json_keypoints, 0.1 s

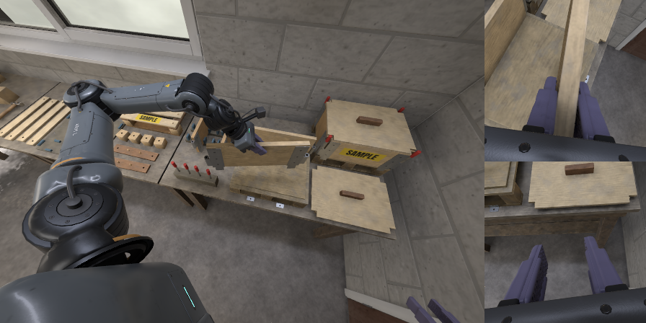R 488 -341 317, 50 50 -71, 71 -71 0, 44. L 470 260 384, 50 -40 -77, -63 -78 0, 22. Base. Head 50 60. Camera 203 51 865, 32 38 -87, 77 -64 0
{"right": {"points": [427.5, -400.5, 402.3, 464.8, -318.2, 317.0, 510.3, -363.9, 317.2]}, "left": {"points": [409.5, 307.6, 476.8, 456.2, 243.4, 384.4, 482.8, 276.5, 384.6]}, "base": [0.0, 0.0, 0.000], "head": [0.871, 1.048]}

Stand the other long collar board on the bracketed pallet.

{"right": {"points": [427.8, -400.4, 402.3, 465.2, -318.0, 317.2, 510.7, -363.7, 317.3]}, "left": {"points": [419.3, 267.5, 461.8, 466.2, 206.2, 369.4, 480.7, 220.5, 369.5]}, "head": [0.870, 1.048]}
